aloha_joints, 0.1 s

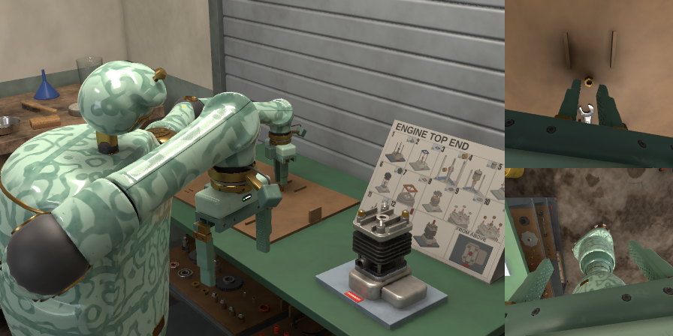R joints 144 49 -99 108 -103 132 -141, 399 -231 346, 0 0 -100, -44 -90 0, 110. L joints 99 103 -101 66 124 -95 32, 249 748 47, 0 0 -100, 65 -76 0, 24. Torso joints 282. Base. Camera 647 -1035 833, -24 89 -38, 97 25 -3
[1.730, 1.790, -1.761, 1.146, 2.159, -1.661, 0.560, 0.22, 2.512, 0.860, -1.722, 1.881, -1.803, 2.311, -2.469, 1.00, 0.282, 0.000, 0.000, 0.000]

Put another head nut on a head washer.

[1.690, 1.789, -1.742, 1.142, 2.173, -1.636, 0.786, 0.22, 2.511, 0.859, -1.722, 1.881, -1.803, 2.311, -2.469, 1.00, 0.282, 0.000, 0.000, 0.000]
